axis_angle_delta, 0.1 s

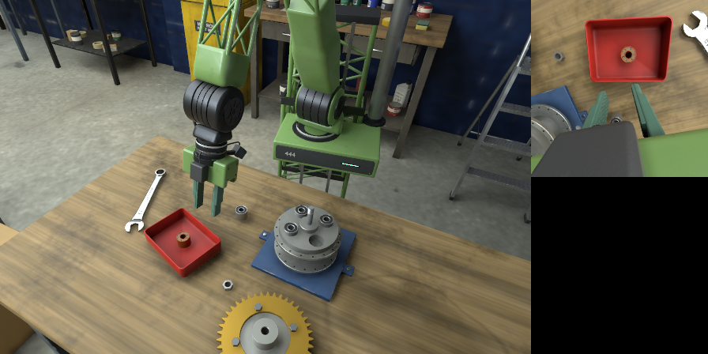R 633 -164 78, 24 -6 -97, -25 -97 0, 38. Camera 1101 100 617, -74 -20 -64, -28 96 1

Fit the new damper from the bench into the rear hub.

position: -4.2 3.3 -0.8; rotation: 0.25 0.89 0.39 5.1
